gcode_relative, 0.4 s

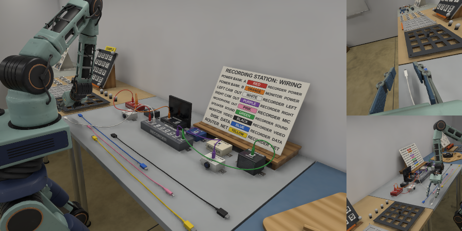R 260 470 78, -5 83 -56, 100 7 2, 60. Base. Camera -103 -822 533, 61 70 -37, 76 -64 3

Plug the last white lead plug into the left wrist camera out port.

G91 G1 X-2.2 Y2.1 Z-3.9
